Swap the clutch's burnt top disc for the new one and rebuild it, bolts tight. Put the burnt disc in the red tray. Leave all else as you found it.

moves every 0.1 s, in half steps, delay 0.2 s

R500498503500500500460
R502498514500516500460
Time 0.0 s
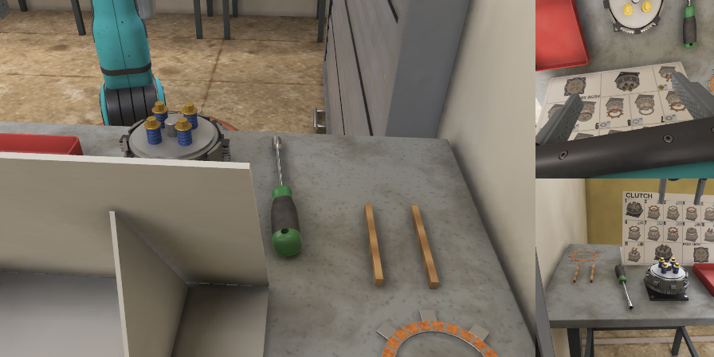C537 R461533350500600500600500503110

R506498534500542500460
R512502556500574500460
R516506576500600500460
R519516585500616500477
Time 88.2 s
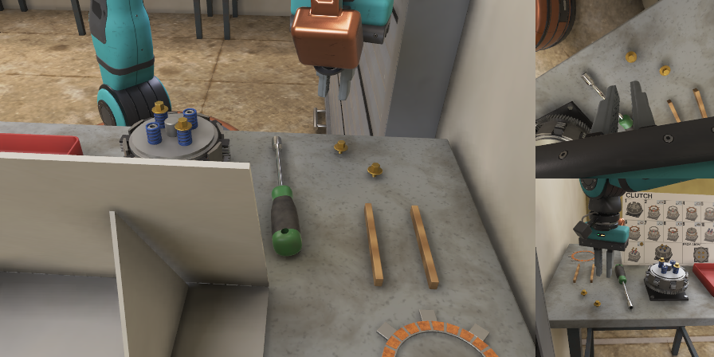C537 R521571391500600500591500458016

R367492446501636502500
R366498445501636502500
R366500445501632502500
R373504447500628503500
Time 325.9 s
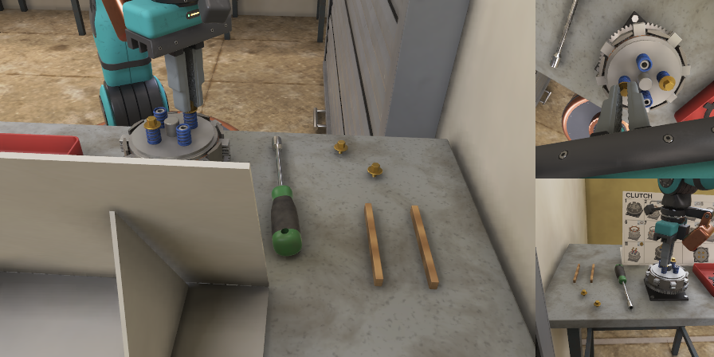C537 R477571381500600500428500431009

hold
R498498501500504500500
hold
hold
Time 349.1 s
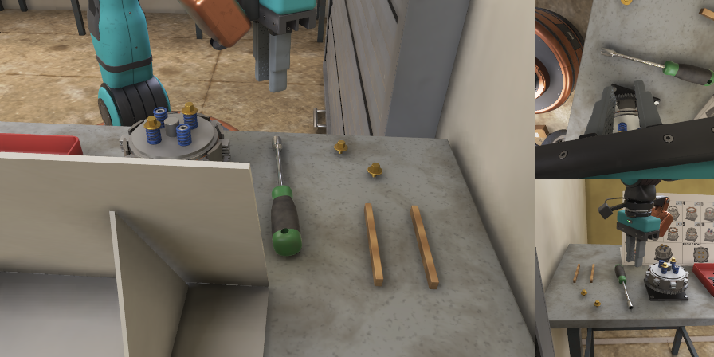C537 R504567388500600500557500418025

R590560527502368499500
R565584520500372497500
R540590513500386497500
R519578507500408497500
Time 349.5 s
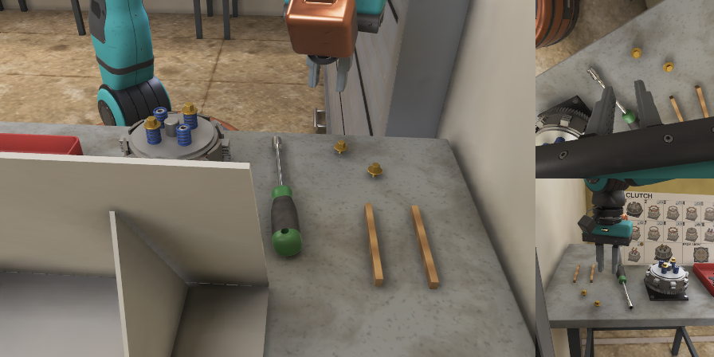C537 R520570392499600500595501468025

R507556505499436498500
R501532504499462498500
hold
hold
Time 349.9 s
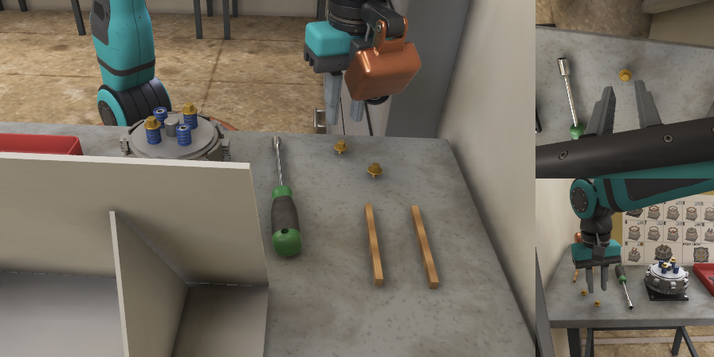C537 R527584394500600500595500531025

hold
hold
hold
R498512501
R500526500
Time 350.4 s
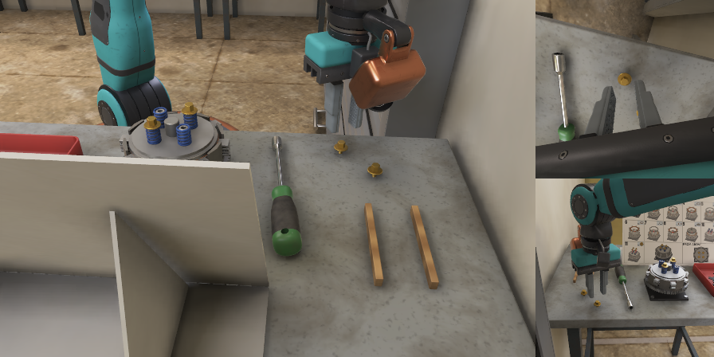C537 R527586394500600500592500539025

R500538500
R498538501
R497528503
R497516503
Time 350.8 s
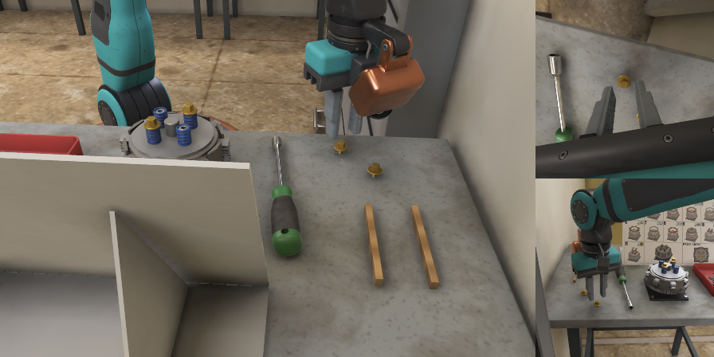C537 R527589394500600500592500538025

hold
hold
hold
R498498501500500500475
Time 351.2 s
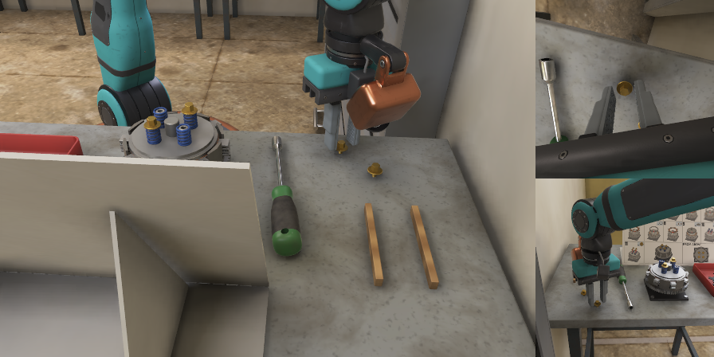C537 R527593394500600500592500538025

hold
hold
hold
hold
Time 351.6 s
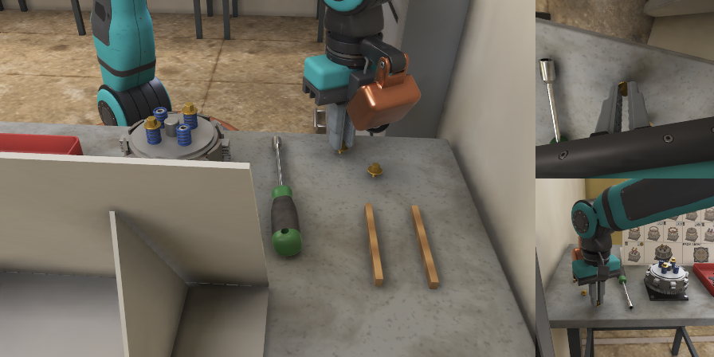C537 R527593394500600500592500538009

hold
R498474501500480500500
R498450501500458500500
R496416501500424500500
R490394498500396500500
R478382493500376500500
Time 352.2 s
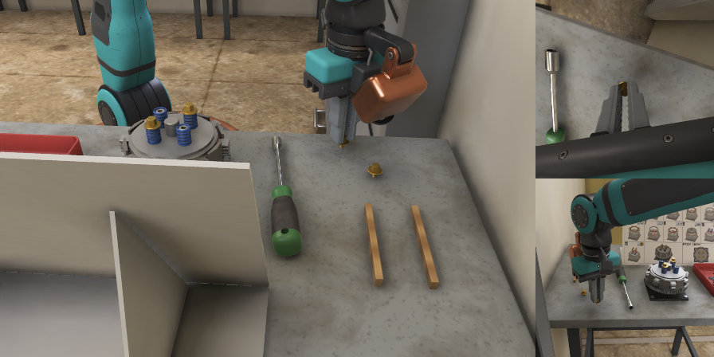C537 R527589394500600500587500550009

R464380486500368500500
R442398476500366500500
R421420468500366500500
R405448461500368500500
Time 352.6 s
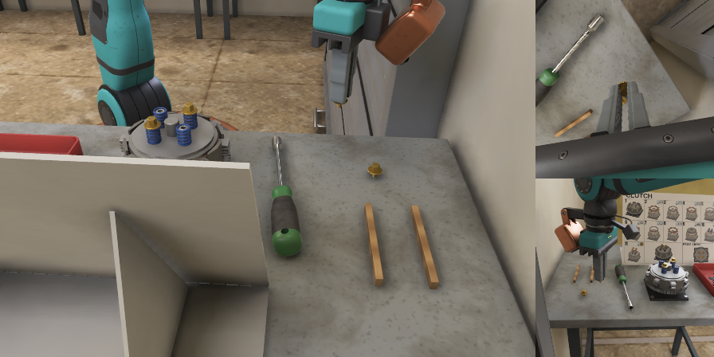C537 R525574393500600500547500588009

R396472458500372500500
R392488456498374501500
R391494455498374501500
R390496453498374501500
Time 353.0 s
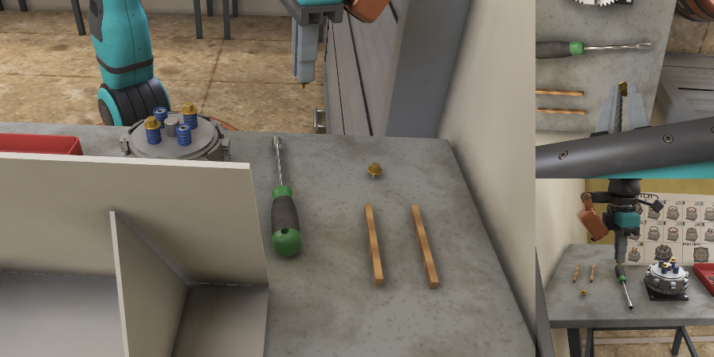C537 R510564386501600500468500595009

R390498453498374501500
R388502455498374501500
R388504455497374503500
R398510457497380503500
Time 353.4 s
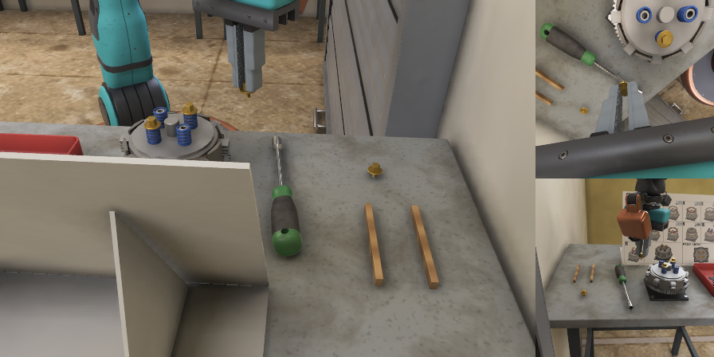C537 R495564380501600500420501560009

R424520468497398503500
R452528481500422503500
R475524493500452503500
hold
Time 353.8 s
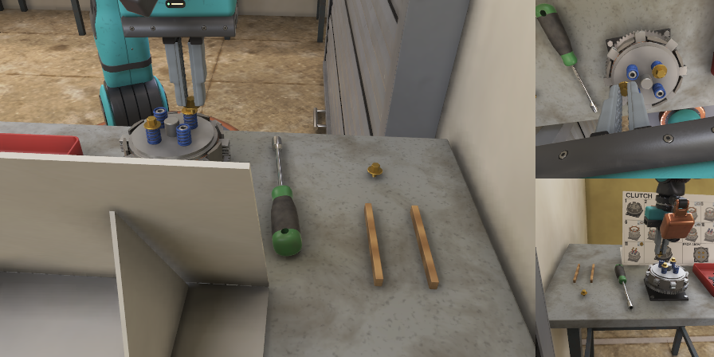C537 R478566372501600500400501494009

hold
hold
hold
hold
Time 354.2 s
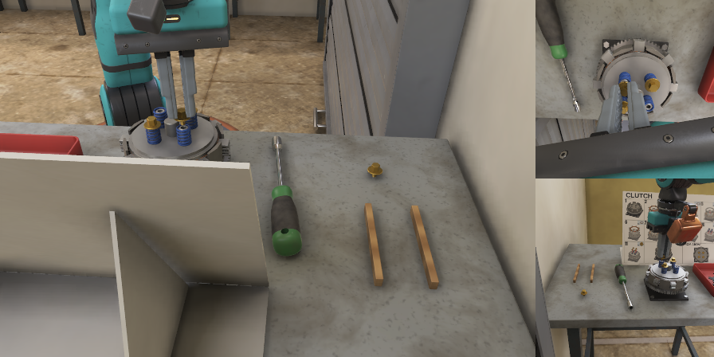C537 R476568372500600500402500479009

R500500500
R500504500
R498508501
R498512501499504498500
R498508501499524498500
R500504503500550500500
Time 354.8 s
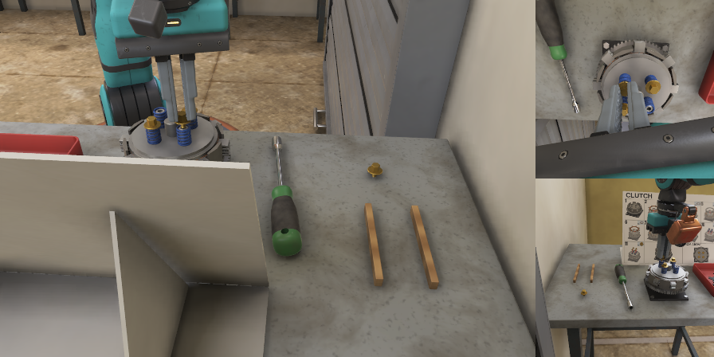C537 R476570372500600500402500479009

R498502501500584500500
R498502501500614500500
R498502501500632500500
R498502501500642500500
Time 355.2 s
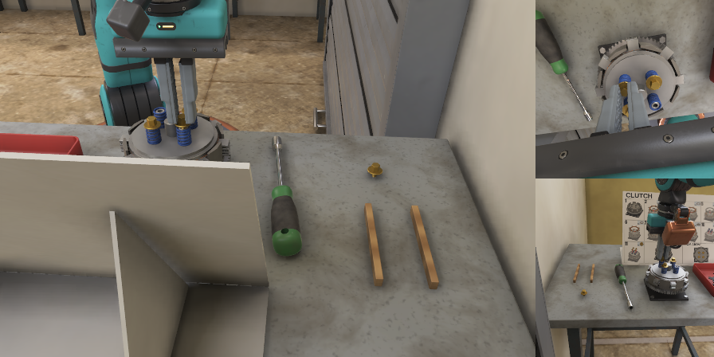C537 R476570372500600500400500508009

R498502501500646500500
R498502501499648498500
R498502501499648498500
R498502501499648498500
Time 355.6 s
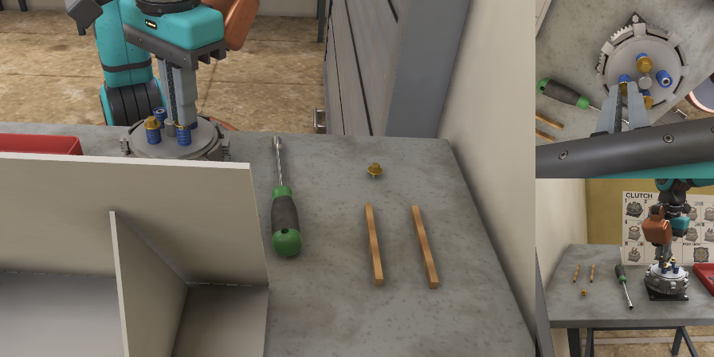C537 R476570372500600500433500574009

R498502501500648500500
R498502501500648500500
R498502501500648500500
R498502501499648498500
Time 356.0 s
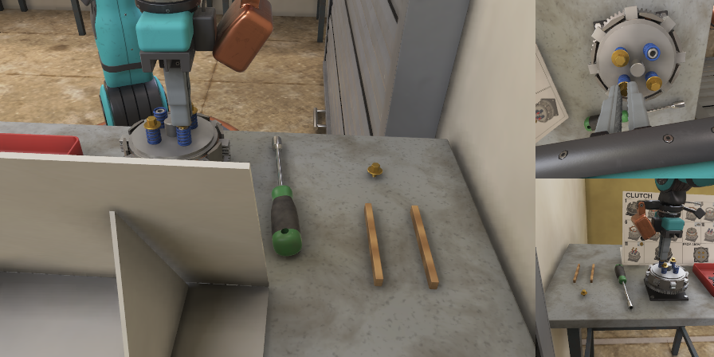C537 R476570372500600500497500600009

R498502501500648500500
R498502501500648500500
R498502501500648500500
R498500501500648500500
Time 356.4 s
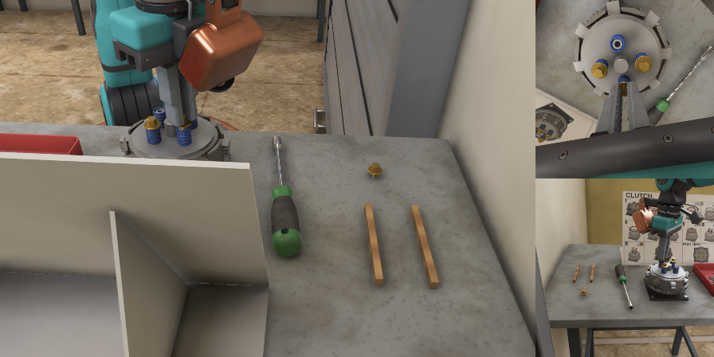C537 R476570372500600500576500565009

R498500501500648500500
R498500501500648500500
R498500501500648500500
R498500501500646500500
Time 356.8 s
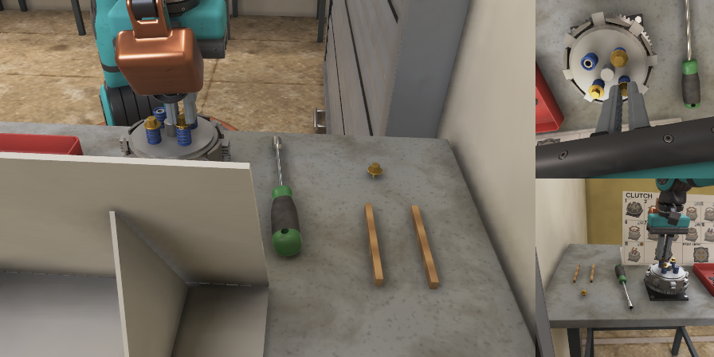C537 R476570372501600500600499490009

R498500501500646500500
R498498501500648500500
R498498501501648502500
R498498501501648502500
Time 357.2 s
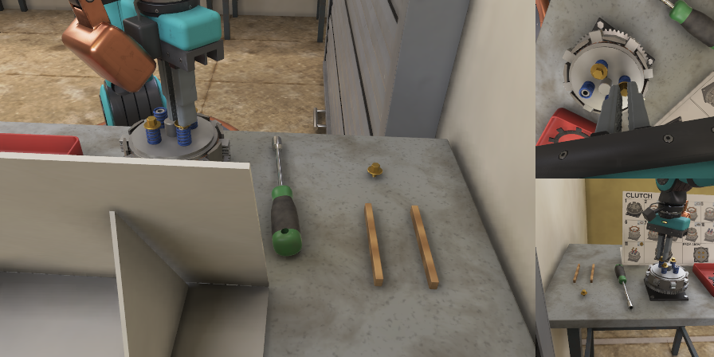C537 R476570372501600500563499422009

R498498501500646500500
R498498501500646500500
R498498501500646500500
R498498501502642499500
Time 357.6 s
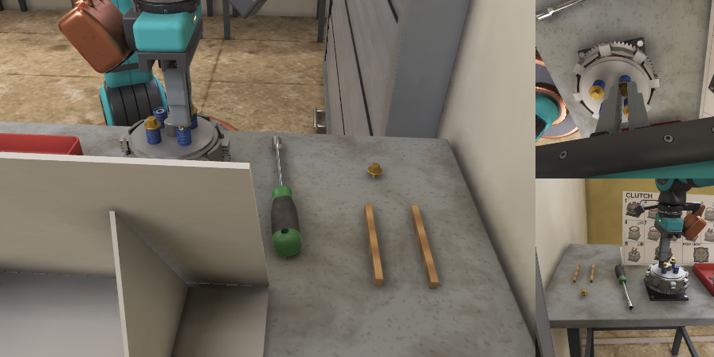C537 R476570372500600500488500401009

R498498501500614500500
R498498501500580500500
R498498501500546500500
hold
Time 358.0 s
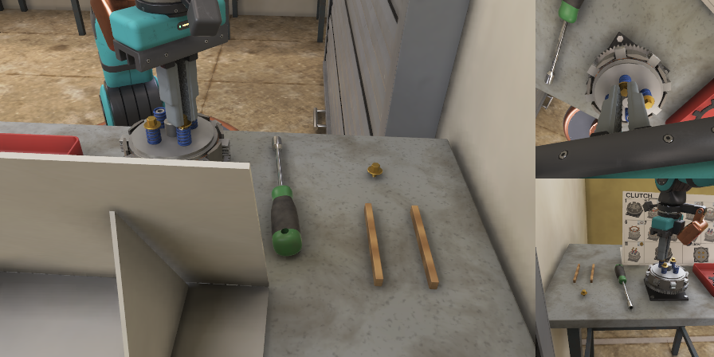C537 R476570372500600500426500433009

hold
hold
hold
hold
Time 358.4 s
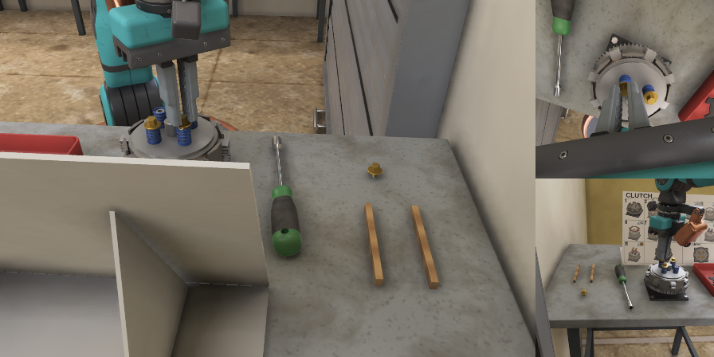C537 R476570372500600500417500445009

R498498501500476500510
R498498501500450500508
R498498501500412500500
R500498503500384500500
R500498503500364500500
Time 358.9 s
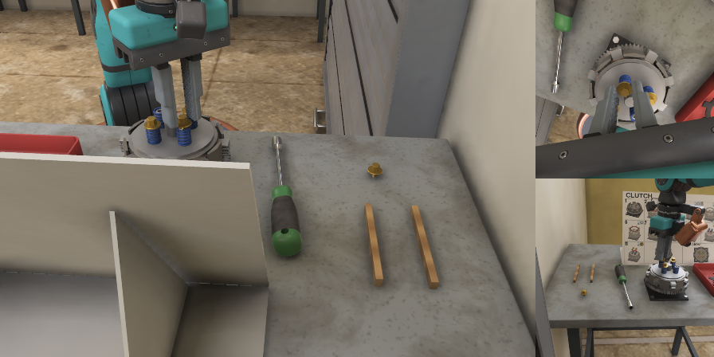C537 R476570372500600500420500440019

R500498503500356500500
R498498501500352500500
R498496501499350498500
R498496501499350498500
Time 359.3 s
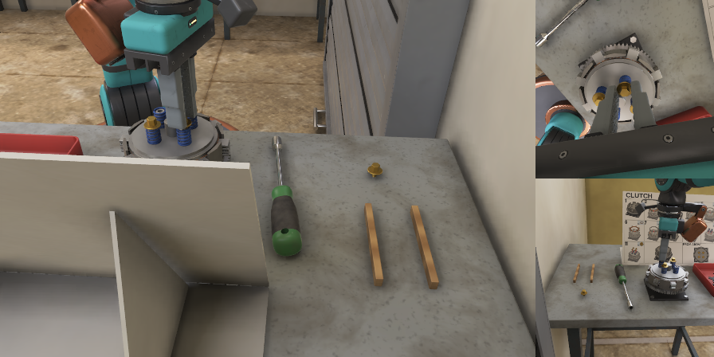C537 R476571372500600500479500402017

R498496501499350498500
R498498501498350501500
R498498501498348501500
R500498503500348500500
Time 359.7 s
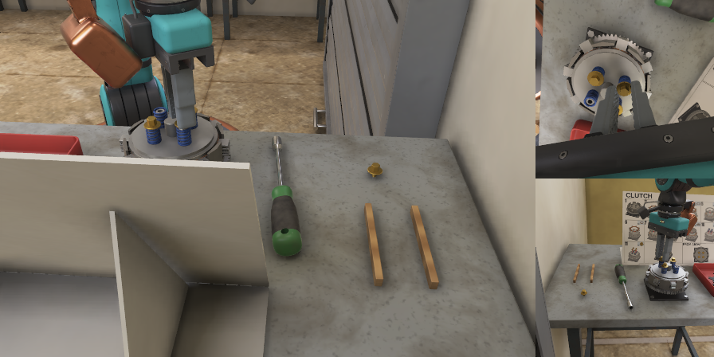C537 R476570372500600500557500418017

R498498504500350500500
R498498501500350500500
R498498501499350498500
R498498501499350498500
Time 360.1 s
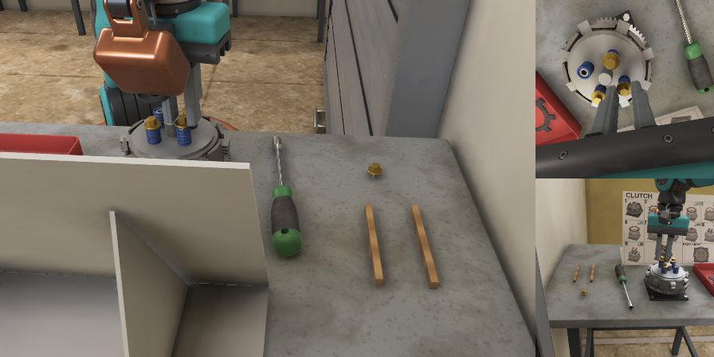C537 R476570372500600500599500486017

R498498501500350500500
R497496503500350500500
R498496501500350500500
R498498501500350500500
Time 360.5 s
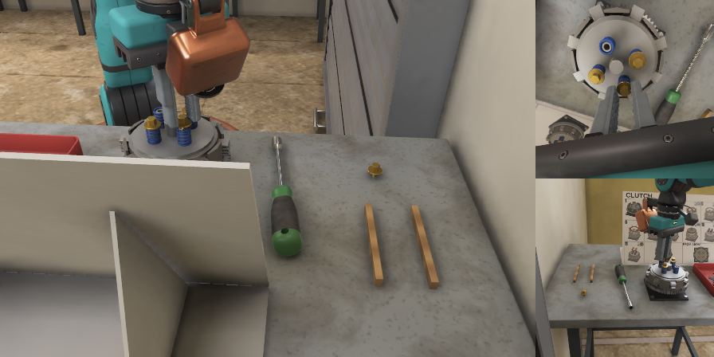C537 R476571372500600500578500563017

R498498501500350500500
R500498503500350500500
R500498503500350500500
R500498503500348500500
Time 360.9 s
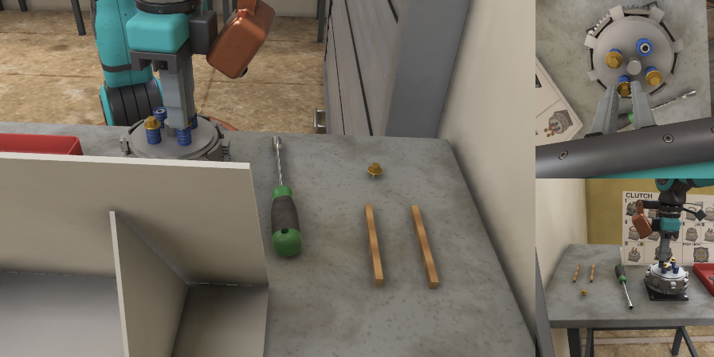C537 R476571372500600500508500600017

R498498501500354500500
R498498501500382500500
R498496501500422500483
R498496501500478500500
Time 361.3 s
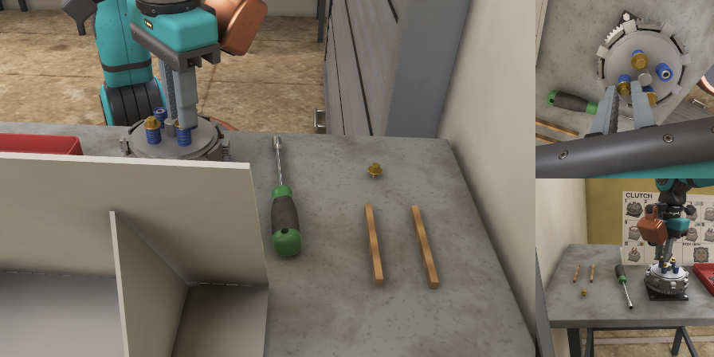C537 R476571372500600500432500574017

R498498501500528500500
R498498501500578500500
R498498501500614500500
R498498501500636500500
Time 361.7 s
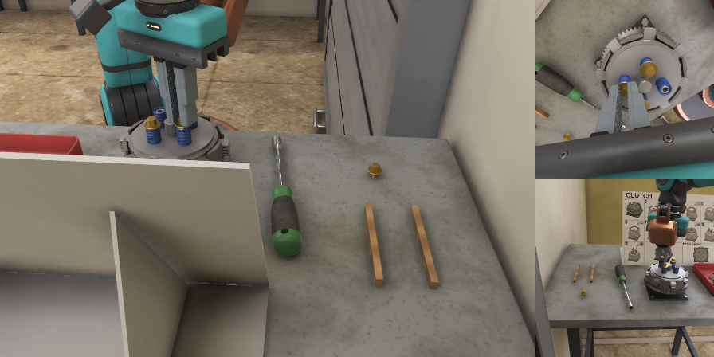C537 R476571372500600500416501554009

R498498501500646500500
R498498501500648500500
R498498501500650500500
R498498501500650500500
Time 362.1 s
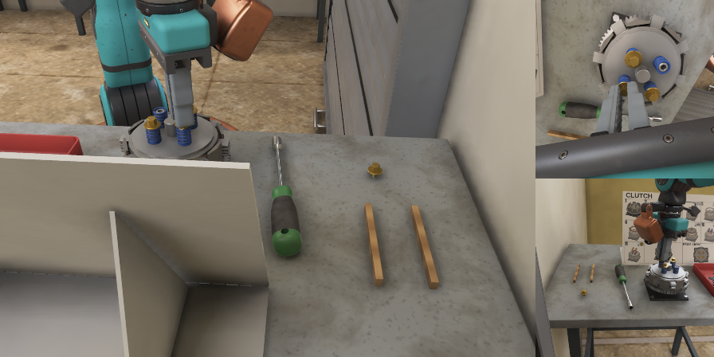C537 R476571372500600500467500594009

R498498501500650500500
R498498501499650498500
R498498501499650498500
R498498501500650500500
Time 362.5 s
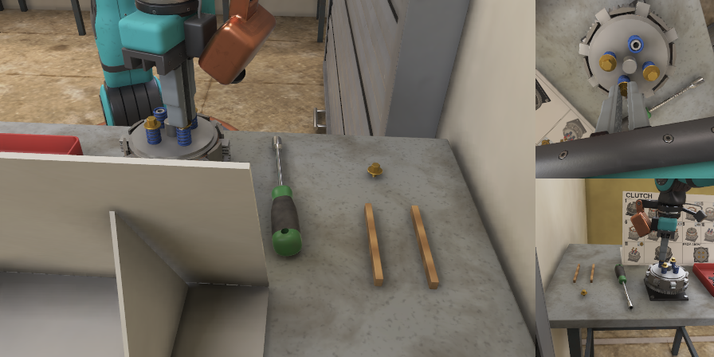C537 R476571372500600500546500589009

R498498501500650500500
R498498501500650500500
R498498501500650500500
R498498501500650500500
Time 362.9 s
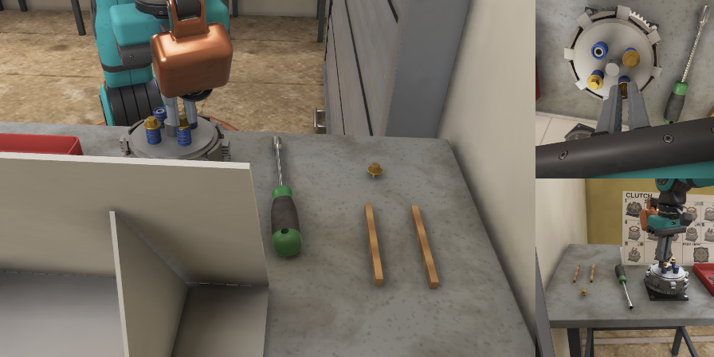C537 R476571372500600500593500537009

R498498501500652500500
R498498501500652500500
R498498501500650500500
R498498501500650500500
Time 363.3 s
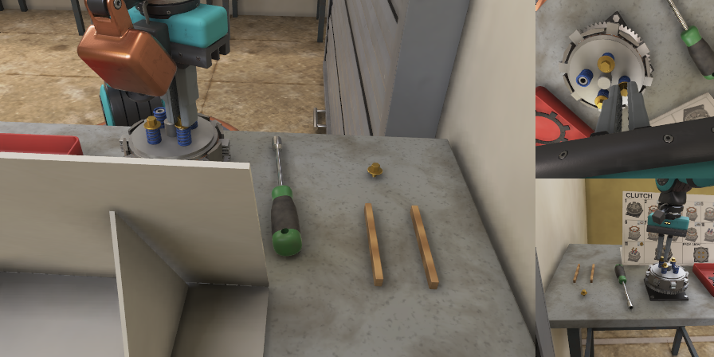C537 R476571372501600500585499448009

R498498501501650502500
R498498501501650502500
R498498501500650500500
R498498501500650500500
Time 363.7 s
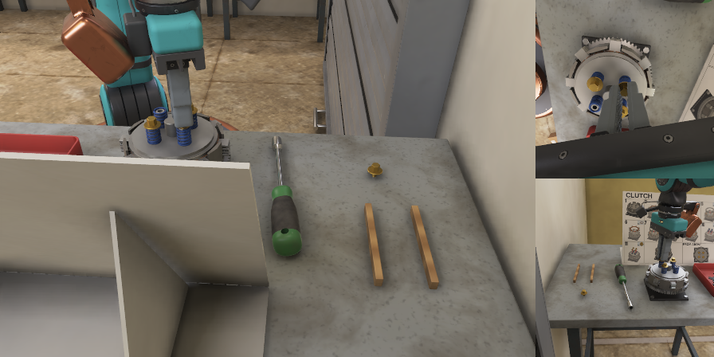C537 R476571372500600500520500402009

R498498501500646500500
R498498501502618499500
R498498501500582500500
R498498501500546500500
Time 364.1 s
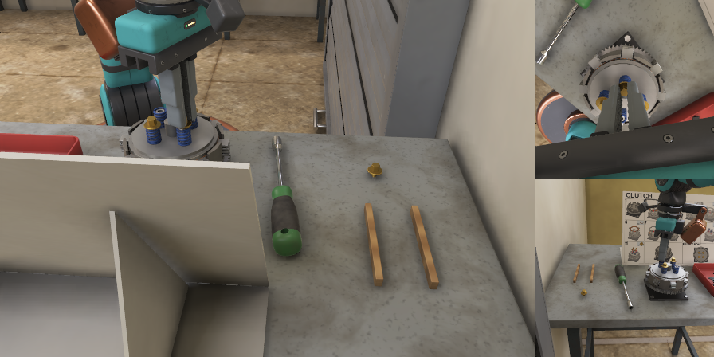C537 R476571372500600500443500418009

hold
hold
hold
hold
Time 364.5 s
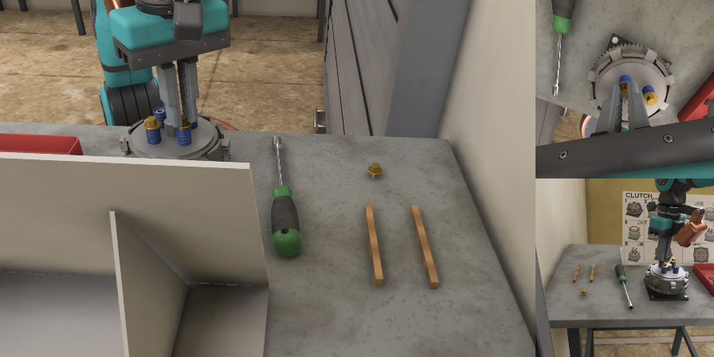C537 R476571372500600500417500444009

hold
R498498501500478500510
R498498501500450500508
R498498501500412500500
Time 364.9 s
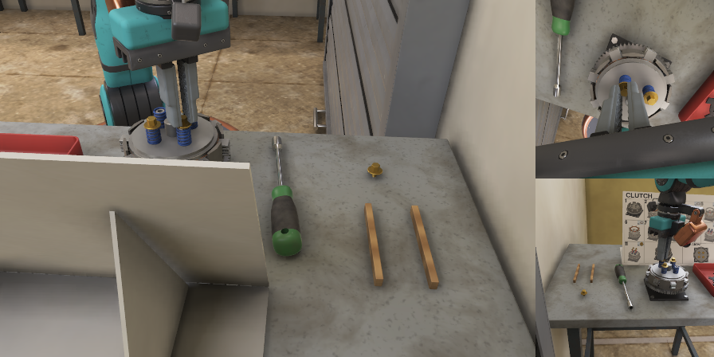C537 R476571372500600500417500444009

R498496501500384500500
R500496503500364500500
R500496503500354500500
R500498503500350500500
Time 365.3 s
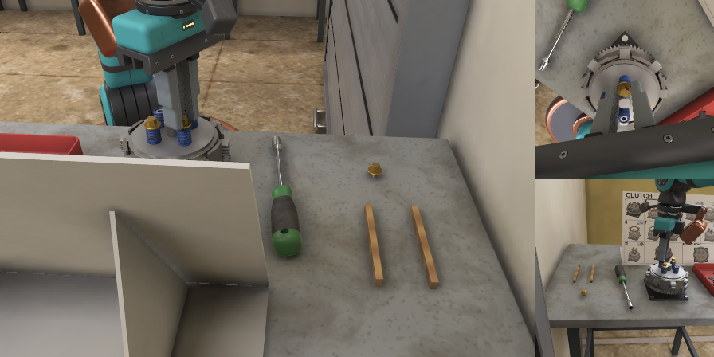C537 R476571372500600500451500413017

R498498501499350498500
R498498501499350498500
R498498501499350498500
R498498501500350500500
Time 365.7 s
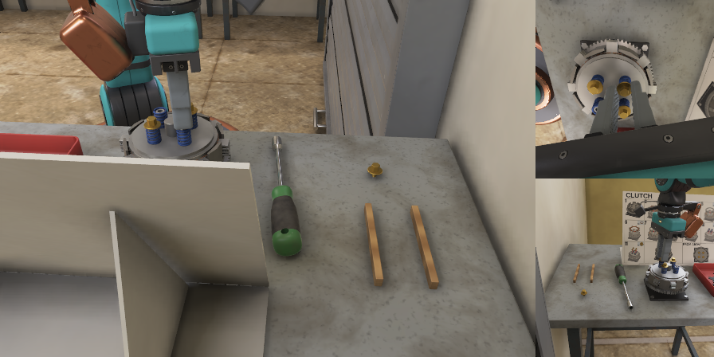C537 R476571372500600500530500404017

R498498501498350501500
R498498501498350501500
R500496503499350498500
R498496504499350498500
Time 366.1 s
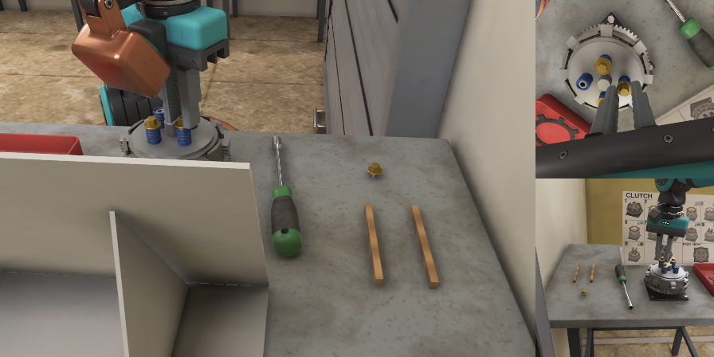C537 R476571372500600500590500456017

R498498501500350500500
R498498501500350500500
R498498501500350500500
R498498501500350500500
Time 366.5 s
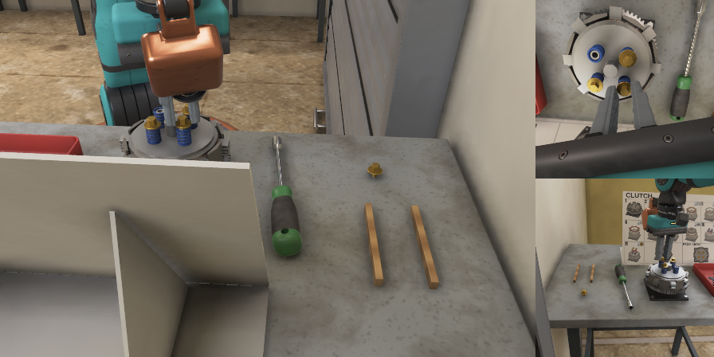C537 R476571372500600500593500536017

R497498503500350500500
R498498501500350500500
R498498501500348500500
R498496501500348500500
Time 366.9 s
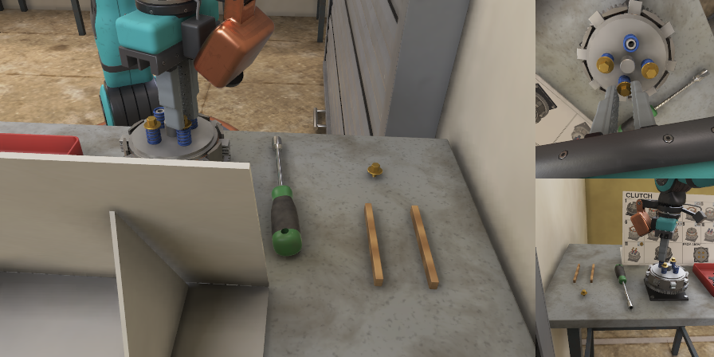C537 R476571372500600500547500588017

R500496503500350500500
R500496503500350500500
R500498503500356500500
R498498501500384500500
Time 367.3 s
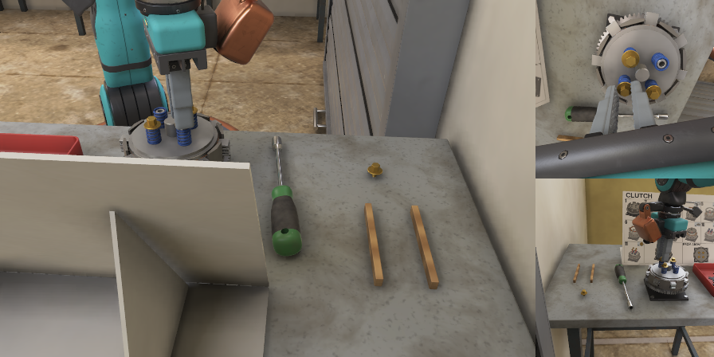C537 R476571372500600500457500591017

R498498501500422500483
R498498501500476500500
R498498501500528500500
R498498501500578500500
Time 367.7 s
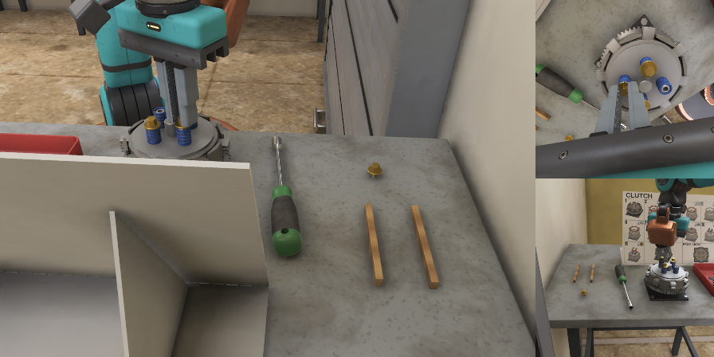C537 R476571372500600500414501551009

R498498501500614500500
R498498501500636500500
R498498501502644499500
R498498501500648500500
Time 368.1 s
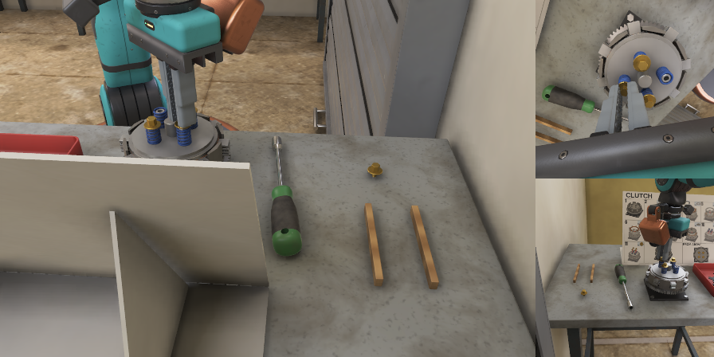C537 R476571372500600500441500581009

R498498501500650500500
R498498501500650500500
R498498501500650500500
R498498501500650500500
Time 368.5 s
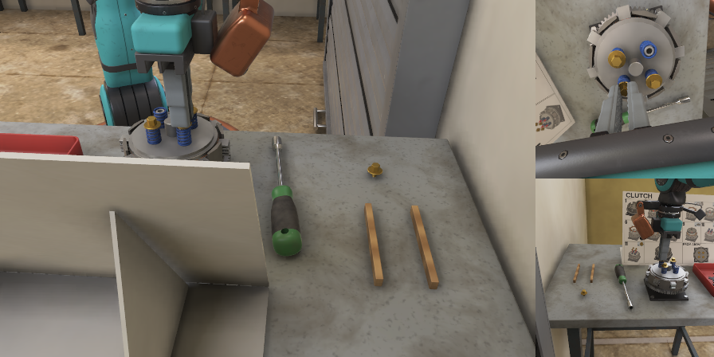C537 R476571372500600500517500599009

R498498501500650500500
R498498501500650500500
R498498501498650501500
R498498501498650501500
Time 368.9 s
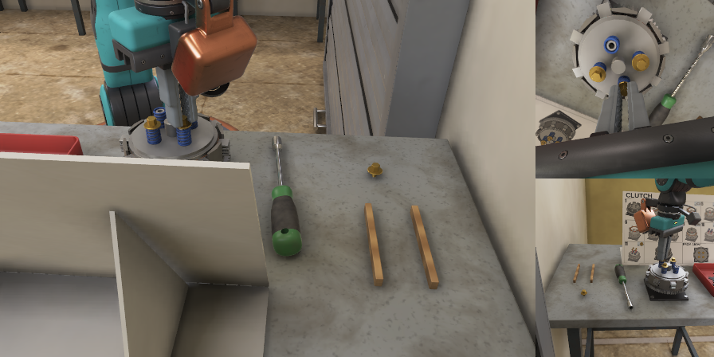C537 R476571372500600501584499555009

R498498501498650501500
R498498501500652500500
R498498501500652500500
R498498501500650500500
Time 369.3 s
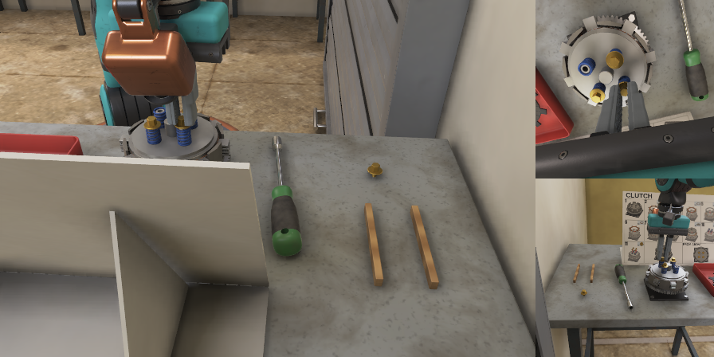C537 R476571372500600500599500486009

R498498501500650500500
R498498501500650500500
R498498501500650500500
R498498501500650500500
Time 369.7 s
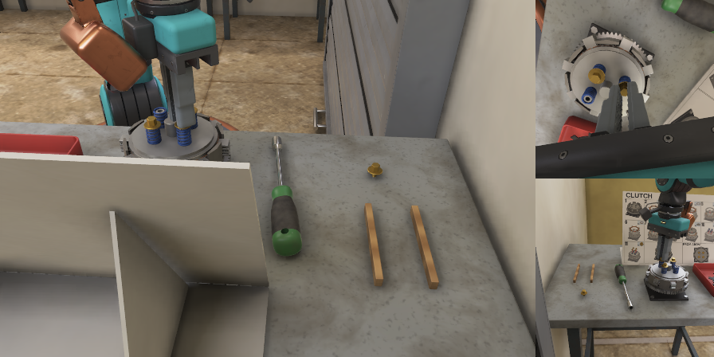C537 R476571372501600500549500413009

R498498501500650500500
R498498501500650500500
R498498501502646499500
R498498501502618499500
